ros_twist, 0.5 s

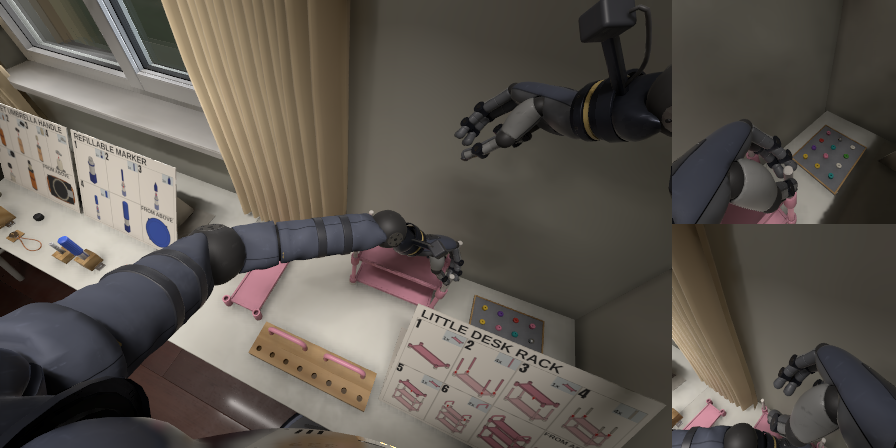R 501 -113 567, 0 59 -81, 100 0 0, 24, tips 15 27 124, 24 66 125, 6 66 125, -10 40 66, -21 39 59. L 475 -186 222, -34 -42 -84, -74 67 -3, 5, tips 15 -37 124, 24 -57 126, 6 -57 125, -10 -43 56, -22 -42 51. Base. Camera 123 13 846, 59 10 -80, 18 -98 0

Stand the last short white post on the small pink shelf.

right_twist: {linear: {x: 0.000, y: 0.000, z: 0.000}, angular: {x: 0.00, y: 0.00, z: 0.00}}
right_gripper: {position: 0.024}
right_thumb: {thumb_x: 0.000, thumb_y: 0.000, thumb_z: 0.000}
right_index: {index_x: 0.000, index_y: 0.000, index_z: 0.000}
right_middle: {middle_x: 0.000, middle_y: 0.000, middle_z: 0.000}
right_ring: {ring_x: 0.000, ring_y: 0.000, ring_z: 0.000}
right_little: {little_x: 0.000, little_y: 0.000, little_z: 0.000}
left_twist: {linear: {x: 0.000, y: 0.000, z: 0.000}, angular: {x: 0.00, y: 0.00, z: 0.00}}
left_gripper: {position: 0.023}
left_thumb: {thumb_x: 0.000, thumb_y: 0.022, thumb_z: 0.001}
left_index: {index_x: 0.000, index_y: -0.020, index_z: 0.001}
left_middle: {middle_x: 0.000, middle_y: -0.020, middle_z: 0.000}
left_ring: {ring_x: 0.000, ring_y: 0.004, ring_z: 0.008}
left_little: {little_x: 0.001, little_y: 0.006, little_z: 0.006}
cmd_vel: {linear: {x: 0.000, y: 0.000}, angular: {z: 0.000}}
